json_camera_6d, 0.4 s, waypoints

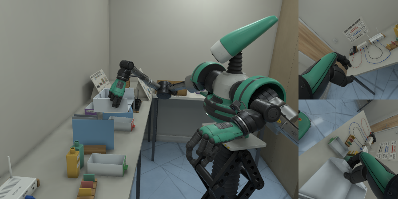R -184 26 1314, -35 75 55, -7 57 -82, 7, tips 14 35 124, 24 58 125, 5 56 125, -10 43 56, -22 41 51. L 136 167 662, -38 90 20, 91 32 26, 26, tips 15 -26 125, 23 -67 125, 7 -67 125, -10 -41 66, -22 -39 59. Base. Camera 719, 4 -96 -29
{"right": {"position": [-0.184, 0.026, 1.314], "rotation": [0.933, 0.330, 0.145, -0.074, 0.568, -0.820], "gripper": 0.007, "thumb": [0.014, 0.035, 0.124], "index": [0.024, 0.058, 0.125], "middle": [0.005, 0.056, 0.125], "ring": [-0.010, 0.043, 0.056], "little": [-0.022, 0.041, 0.051]}, "left": {"position": [0.136, 0.167, 0.662], "rotation": [-0.172, -0.284, 0.943, 0.911, 0.319, 0.262], "gripper": 0.026, "thumb": [0.015, -0.026, 0.125], "index": [0.023, -0.067, 0.125], "middle": [0.007, -0.067, 0.125], "ring": [-0.010, -0.041, 0.066], "little": [-0.022, -0.039, 0.059]}, "base": [0.000, 0.000, 0.000]}

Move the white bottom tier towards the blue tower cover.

{"right": {"position": [-0.184, 0.025, 1.314], "rotation": [0.932, 0.331, 0.149, -0.075, 0.578, -0.813], "gripper": 0.000, "thumb": [0.011, 0.060, 0.114], "index": [0.022, 0.047, 0.121], "middle": [0.005, 0.045, 0.120], "ring": [-0.010, 0.043, 0.056], "little": [-0.021, 0.041, 0.052]}, "left": {"position": [0.136, 0.168, 0.662], "rotation": [-0.172, -0.285, 0.943, 0.910, 0.320, 0.263], "gripper": 0.026, "thumb": [0.015, -0.026, 0.125], "index": [0.024, -0.067, 0.126], "middle": [0.007, -0.067, 0.125], "ring": [-0.010, -0.041, 0.066], "little": [-0.021, -0.039, 0.059]}, "base": [-0.032, 0.051, -0.178]}
